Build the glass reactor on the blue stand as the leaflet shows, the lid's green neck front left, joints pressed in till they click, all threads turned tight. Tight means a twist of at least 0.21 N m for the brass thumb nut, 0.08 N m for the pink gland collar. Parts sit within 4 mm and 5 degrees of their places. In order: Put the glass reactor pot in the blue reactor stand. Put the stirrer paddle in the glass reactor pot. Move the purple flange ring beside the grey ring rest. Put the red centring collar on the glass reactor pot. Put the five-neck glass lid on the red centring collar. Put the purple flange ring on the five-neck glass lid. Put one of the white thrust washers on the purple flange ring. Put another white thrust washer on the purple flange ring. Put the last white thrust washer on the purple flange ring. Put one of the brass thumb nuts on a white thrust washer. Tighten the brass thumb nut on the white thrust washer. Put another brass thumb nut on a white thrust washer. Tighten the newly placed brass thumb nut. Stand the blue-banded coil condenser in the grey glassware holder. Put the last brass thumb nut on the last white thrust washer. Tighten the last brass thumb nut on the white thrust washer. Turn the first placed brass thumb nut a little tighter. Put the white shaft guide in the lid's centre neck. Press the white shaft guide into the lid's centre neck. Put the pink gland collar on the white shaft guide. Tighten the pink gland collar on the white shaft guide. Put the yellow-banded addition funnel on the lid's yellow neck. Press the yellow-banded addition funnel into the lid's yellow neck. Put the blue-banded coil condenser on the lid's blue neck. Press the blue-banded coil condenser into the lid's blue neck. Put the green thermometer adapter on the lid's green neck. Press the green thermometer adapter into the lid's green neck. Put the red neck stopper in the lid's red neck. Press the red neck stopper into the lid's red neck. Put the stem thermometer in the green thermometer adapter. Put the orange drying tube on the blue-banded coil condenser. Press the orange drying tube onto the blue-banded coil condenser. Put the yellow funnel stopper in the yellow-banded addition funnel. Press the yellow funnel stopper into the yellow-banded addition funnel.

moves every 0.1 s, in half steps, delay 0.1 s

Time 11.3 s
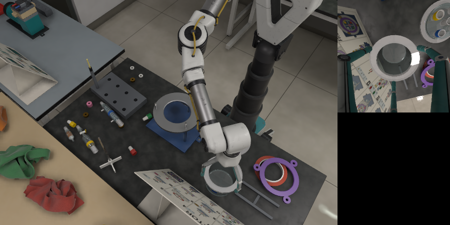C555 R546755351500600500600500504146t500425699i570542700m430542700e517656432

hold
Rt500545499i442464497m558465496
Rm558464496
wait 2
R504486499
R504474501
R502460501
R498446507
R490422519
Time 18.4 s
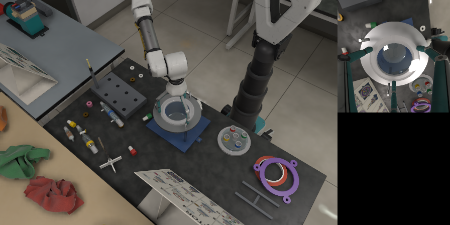C555 R503749425501600500600499504147t500424699i571541699m430541700e473646503

Rt500499500i501500500m499501500
Rt500498500i501500500m499500500
Rt500498500i501501500m498501500
Rt500488500i507504500m493503500
Rt500485500i510506500m489506500
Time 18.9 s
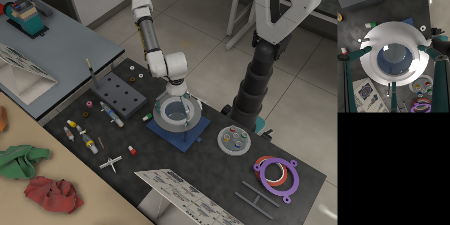C555 R503749425501600500600499504154t500420699i574543699m427543700e473646503

Rt500488501i508504500m492504500
Rt500496501m498501500
Ri499499500
Ri498499500m501499500
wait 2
R504486501t500505500i495497500m505497500
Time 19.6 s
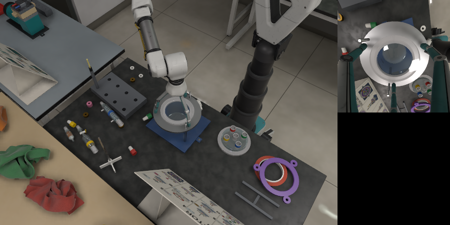C555 R503749425501600500600499504175t500406700i582547699m419547700e473646503

R504472501t500511500i490495500m510494500
R502450500t500511500i489494500m510494500
R502430500t500511500i490494500m510494500
R502408500t500511500i490494500m510494500
R504398499t500511500i490494500m510494500
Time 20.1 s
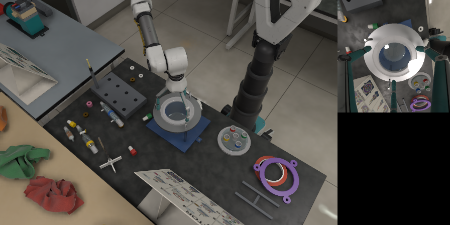C555 R503740425501600499600499504140t500423700i566538699m434538700e473642505

R504408499t500511500i490494500m510494500
R502430501t500511500i489494500m510494500
R502458501t500511500i489494500m510494500
Rt500511500i489494500m510494500
R504490499t500511500i489494500m510494500
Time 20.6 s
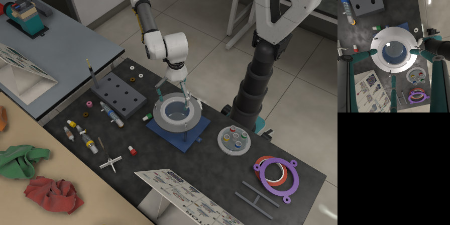C555 R503727425501600499600499504103t500441700i549529699m450529700e472636506

Rt500511500i490494500m510494500
Rt500512500i490494500m510494500
Rt500512500i490494500m510494500
Rt500512500i490494500m511494500
Rt500512500i490494500m511494500
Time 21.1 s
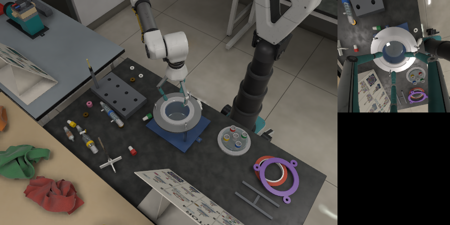C555 R503727425501600500600499504066t500460700i533519699m466520700e472636506

Rt500513500i490494500m511494500
Rt500513500i490494500m511494500
R502496500t500513500i490494500m511494500
Rt500503499i497498499m504498499e499500506
Rt500519494i478487492m522487492e498502509
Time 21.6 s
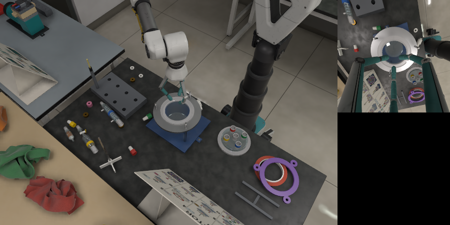C555 R503726425501600500600499504030t500479700i519511699m482511700e472636506

Rt500504500i498499500m503498500e498506509
Ri499500502e498512509
Re498516509
Re496518509
Re498524509
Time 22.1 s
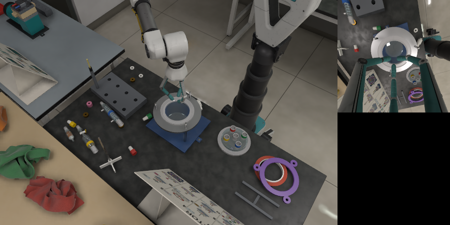C555 R503726425501600499600499504022t500483700i515509700m485509699e472638506

R504496501e496520509
Re497526511
Re496530509
Re496534509
R502496500e496534507
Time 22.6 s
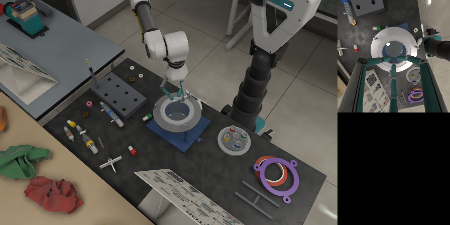C555 R503726425501600499600499504022t500483700i515509700m485509699e471643507

Re496538507
Re494536508
Re493538506
Re493538506
Re493540506
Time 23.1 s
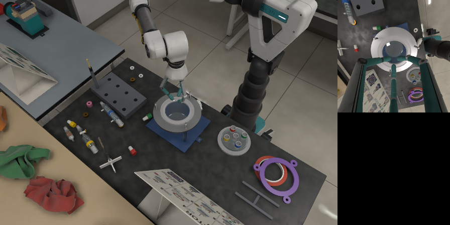C555 R503726425501600499600499504022t500483700i515509700m485509699e470650507

Re493538504
Re493538504
Re492538502
R504498499500500500500e492538502
Re492536502
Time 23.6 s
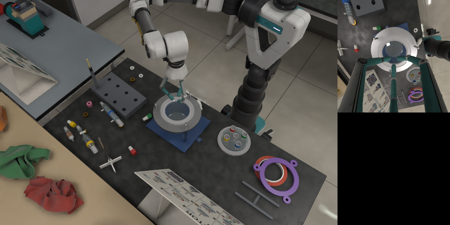C555 R503726425501600499600499504022t500483700i515509700m485509699e469657507

Re492534502
Re492532500
Re491534498
Re489538499
R502498500e489540497
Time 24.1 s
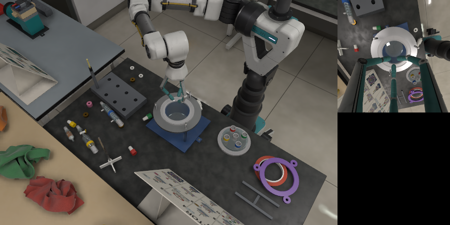C555 R503726425501600499600499504022t500483700i515509700m485509699e468663506

Re489538497
Re490534494
Re491530496
R504500499e493524496
Re493522498
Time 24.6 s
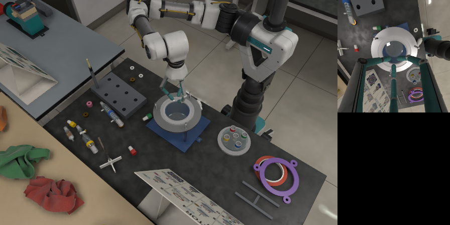C555 R503726425501600499600499504022t500483700i515509700m485509699e466669504

hold
Re496516499
hold
hold
hold
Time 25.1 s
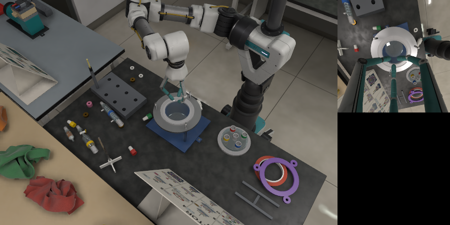C555 R503726424501600499600499504022t500483700i515509700m485509699e465671503

hold
hold
R502494501
R502484501e501504504
R504468501e503496503
R504454501e507484504
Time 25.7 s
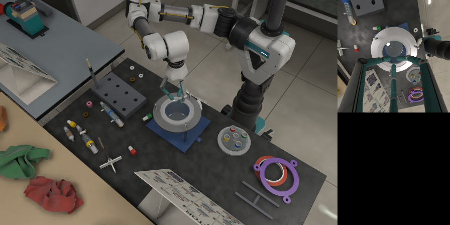C555 R503725425501600499600499504022t500483700i515509700m485509699e465671503

R504444501e510470506
R504434499e512464505
R504432501e512458505
R504438499e512460507
R502440500e511456510
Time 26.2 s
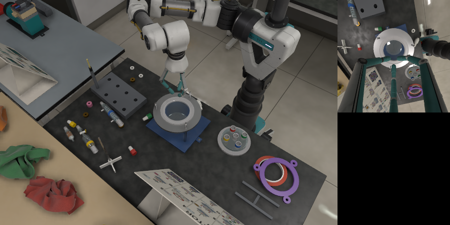C555 R503713425501600499600499504022t500483700i515509700m485509699e468663503

R502444500e511458510
R502440500e510454508
R504442499e510454508
R504440499e509452510
R504442499e510450506
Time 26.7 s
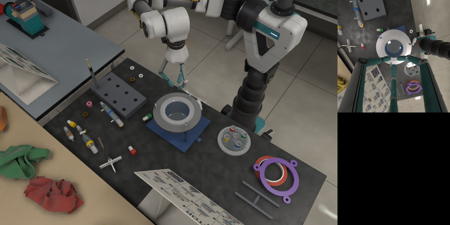C555 R503702425501600499600499504022t500483700i515509700m485509699e470654503

R502440500e508450508
R502440500e508452506
R502446500e506456507
R502450500e505460505
R502450500e504460507
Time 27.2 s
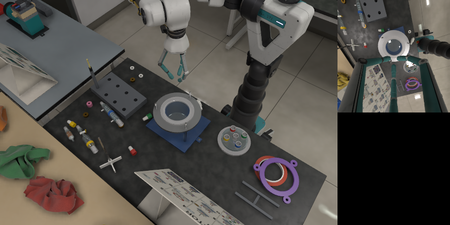C555 R503691425501600499600499504022t500483700i515509700m485509699e471644504

R502444500e503456505
R504442499e503452505
R504440499e503450505
R503438497e503450503
R504440499e502452501
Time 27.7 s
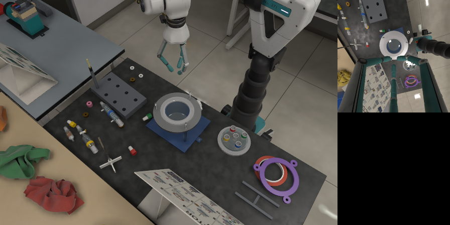C555 R503680425501600499600499504022t500483700i515509700m485509699e472634503

R504448499e501458504
R504460499e499470506
R502474500e499488504
Re499498504
R502494500
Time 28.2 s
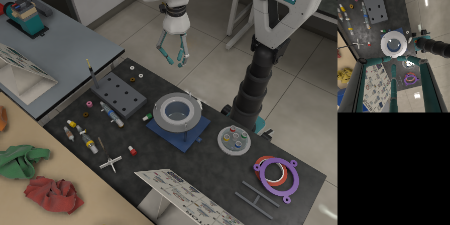C555 R503672425501600499600499504022t500483700i515509700m485509699e472628503

hold
hold
hold
B500501503
B500501514
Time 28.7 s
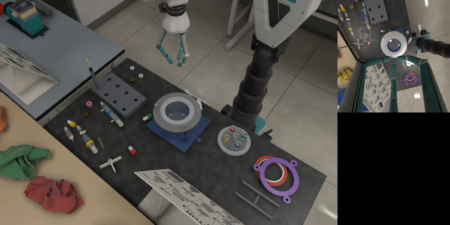C555 R503672424501600499600499505022t500483700i515509700m485509699e472629502

B500500528
B500500542
B500500554
B500500564
B501500570
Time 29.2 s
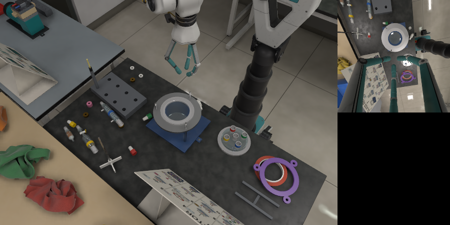C555 R513672408501600499598499521022t500483700i515509700m485509699e470628479

B501500573
B500500574
B500500571
B500500564
B500499554
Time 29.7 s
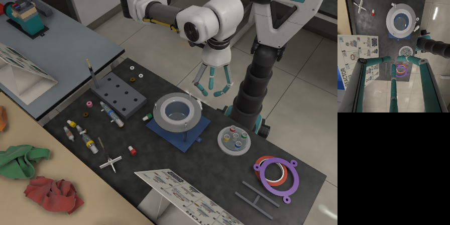C555 R534672385501600500589499546022t500483700i515509700m485509699e474628444

B500500542
B501500528
B500500513
hold
hold
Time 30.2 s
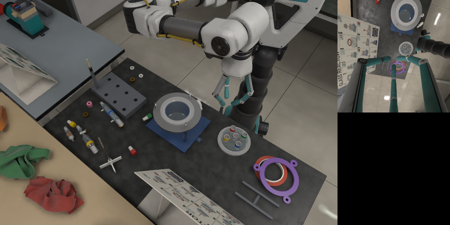C555 R542672379501600500584499554022t500483700i515509700m485509699e477628432

hold
hold
hold
hold
R492502502500504500500e490494517
R475508500500510500500e480484534
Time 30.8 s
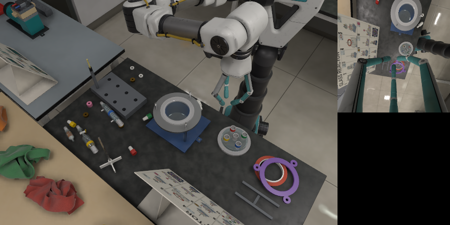C555 R542672380501600500584499554022t500483700i515509700m485509699e477628432

R447518501500520500500e469472557
R418528500500530500500e460480574
R385540500500542500500
R359548498500550500500
R345554497500554500500
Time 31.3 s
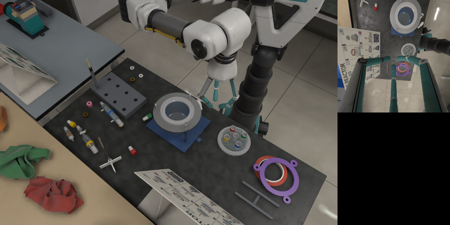C555 R528677379501600500593499538022t500483700i515509700m485509699e469626446

R339558499500556502500
R337558499500558502500
R337558499500558502500
R337556497500558502500
R337558499500558502500e484516553
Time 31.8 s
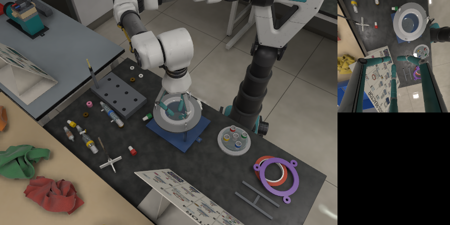C555 R496689378502600500600498500022t500483700i515509700m485509699e463632461

R337558497499558502500
R337558499499558502500
R337558499499560504500
R337556499501558504500
R338556497501558504500
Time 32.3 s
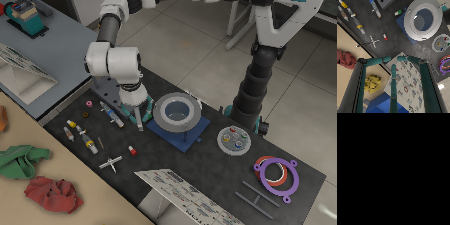C555 R463701377501600500592499461022t500483700i515509700m485509699e462635466

R341556498499556502500
R357552498499552502500
R377544502499546502500
R409534500499534504500
R442528500499522504500
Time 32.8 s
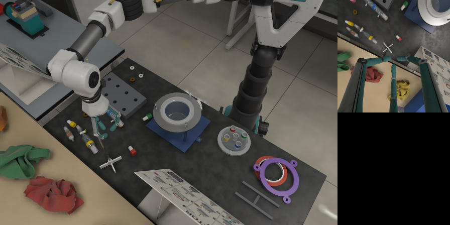C555 R434712376501600500572499431022t500483700i515509700m485509699e464638460

R469524499
R488524501499506502500
R499518502
R502510501
R504502501500500500500
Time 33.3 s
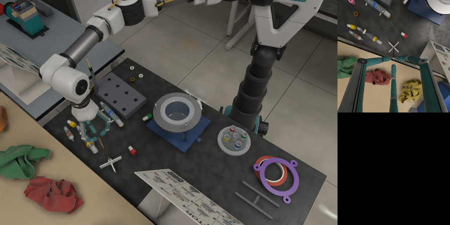C555 R427717376500600500567500426022t500483700i515509700m485509699e464640459

hold
R504496501
hold
R503496503
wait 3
R502508501
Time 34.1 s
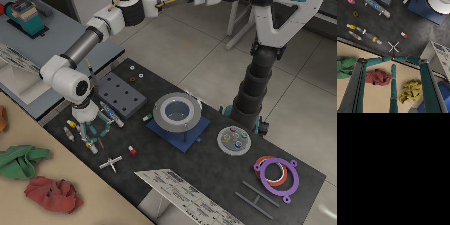C555 R427717376500600500567500426022t500483700i515509700m485509699e464640459

R503522503
R503550503
R502576501
R502604501
R504618501
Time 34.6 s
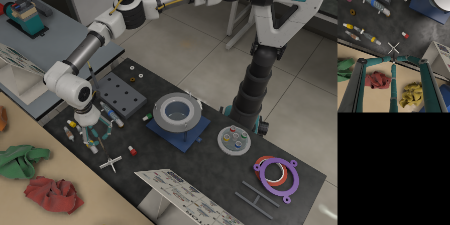C555 R427728376500600500567500426022t500483700i515509700m485509699e465644457

R505624503
R505616503
R503596503
R504574501
R504550501
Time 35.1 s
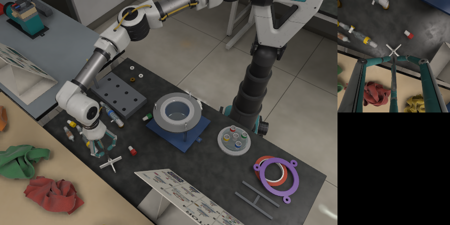C555 R427750376500600500567500426022t500483700i515509700m485509699e468654454

R504532501
R503518503
hold
hold
hold
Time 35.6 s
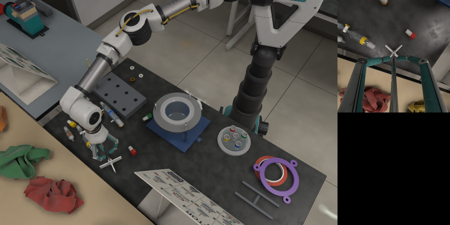C555 R427755376500600500567500426022t500483700i515509700m485509699e469656453

hold
hold
hold
R503494503
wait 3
Rt500503500i498498500m502499500
Rt500505500i496497500m504498500
Rt500505500i496497500
Rt500505500i496498500m504497500
Rt500505500i496498500m504497500
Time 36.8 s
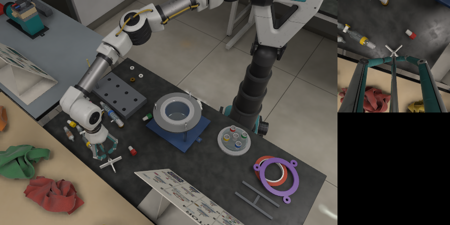C555 R427755376500600500567500426013t500488700i511506700m489507699e468656453

Rt500505500i496498500m504497500
Rt500505500i496497500m504498500
Rt500501500i499500500m501500500
R504496501t500505498i494497498m506497498
Rt500509496i489494495m511494495
Ri489493495
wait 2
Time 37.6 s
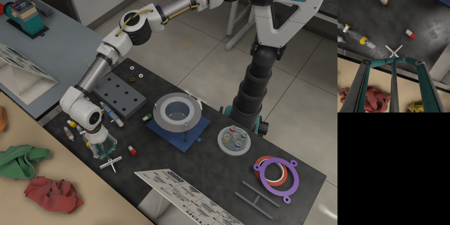C555 R427755376500600500567500426003t500493699i508505700m492504699e468656453

R504486501
R505476503
R503464503
R505456505
R513452509500496502500
R527448516500490500500
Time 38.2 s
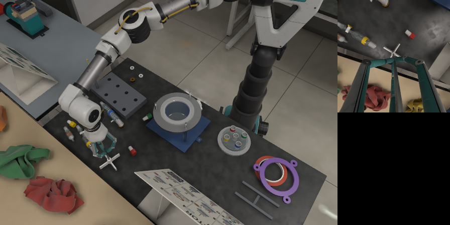C555 R427750377500600500567500426003t500494699i508504700m493505699e467654455

R544438526500484500500i488495495
R557426538500478500500
R573412546500472500500
R585400553500466500500
R595398559500462500500
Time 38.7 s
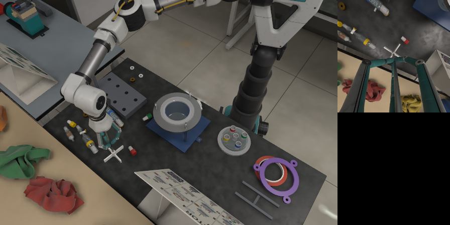C555 R436738382499600500576500435003t500494699i508504700m493505699e462646469

R600402564502458500500
R607418568501456498500
R612436571501454498500
R620454576501452498500
R624466578501450498500
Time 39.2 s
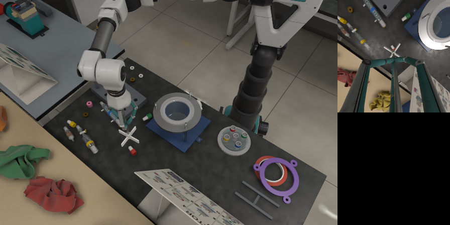C555 R456722395499600499592501460003t500494699i508504700m493505699e460640486

R629474581501448498500
R629478581504448499500
R630480583504448499500t500507497i488496495m510493495
R629480579502448500500
R622480577501450498500
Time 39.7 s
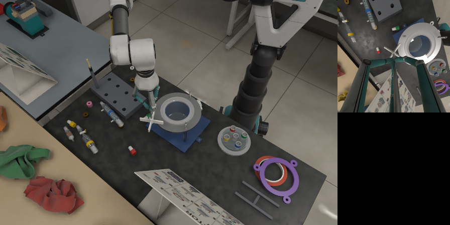C555 R481717410499600500600501494003t500494699i508505699m493504699e461638497

R614480571501452498500
R598484562501460498500
R578488551501468498500
R554498536502478500500
R534504522
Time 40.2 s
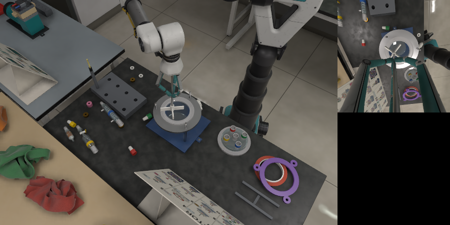C555 R500715423499600500597501522003t500494699i507505699m493504699e461637502

R519512512
R511516503
R507514502
hold
Rt500506498i488495495
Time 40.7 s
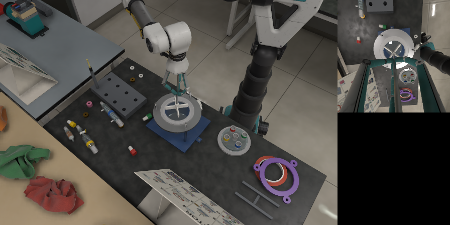C555 R503718425499600500597501526003t500494699i507505699m493504699e461638501

hold
hold
hold
hold
hold
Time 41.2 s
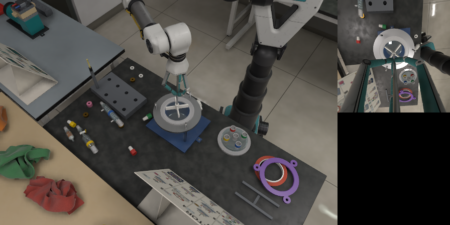C555 R503718425499600500597500526003t500493699i507505699m492504699e461638501

hold
R502498500
hold
hold
hold
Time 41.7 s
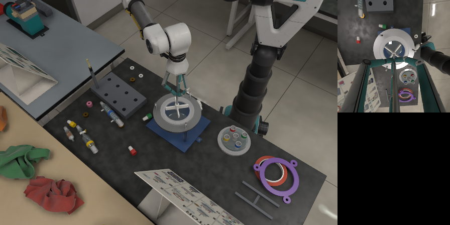C555 R503718425499600500597500526003t500493699i507505699m492504699e461638501

hold
R502502501500500498500
R502510501499500496500
R502516501
R502522501499500496500i488494495m511495496
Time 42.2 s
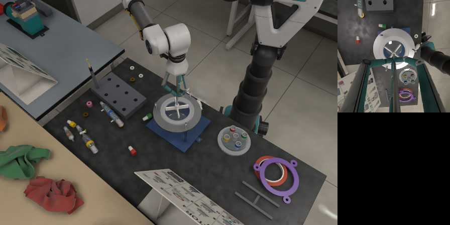C555 R503719425501600500597499526003t500493699i507505699m492504699e461638502

R502530501
R502540501
R504558501
R504572501
R504582501
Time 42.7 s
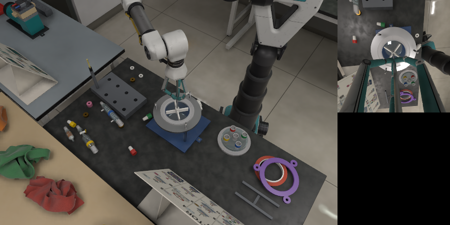C555 R503728424502600500597498526003t500493699i507504699m493504699e461639501

R502584501e498510484
R502574501e500510484
R502558501
R502542501
R503532503
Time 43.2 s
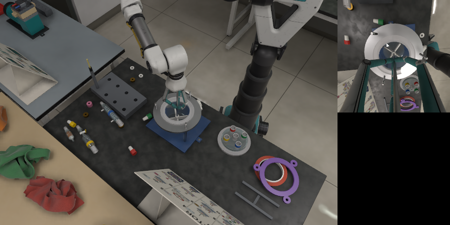C555 R503743424502600500597498526003t500493699i507504699m493504699e461642498

R502522501
R502516501
hold
hold
Ri487496495m511493495
